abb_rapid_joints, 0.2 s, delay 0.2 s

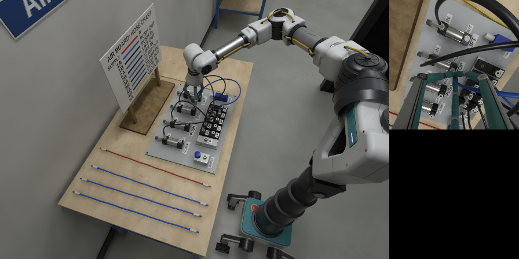R joints 80 55 -96 101 81 -76 -127, 573 -320 958, 1 0 -100, -99 11 -1, 2, tips 0 -6 199, 4 2 199, -7 8 200. Torso joints 497. Base. Camera 330 417 1841, 18 -53 -83, -95 -31 -1
MoveAbsJ [79.7,55.0,-96.5,100.5,80.6,-76.4,-126.9], vmax, fine, tool0;
g_MoveTo 1.5;
Set_thumb [0.0,-6.3,198.9];
Set_index [4.2,2.2,199.1];
Set_middle [-6.9,7.9,199.8];
Set_torso [496.7];
Set_base [0.0,0.0,0.0];

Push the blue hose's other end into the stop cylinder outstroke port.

MoveAbsJ [79.0,53.8,-96.6,98.5,80.5,-75.8,-127.6], vmax, fine, tool0;
g_MoveTo 0.0;
Set_thumb [0.0,0.5,196.6];
Set_index [-3.6,-1.8,196.2];
Set_middle [2.6,-1.3,195.9];
Set_base [0.1,-0.2,0.0];
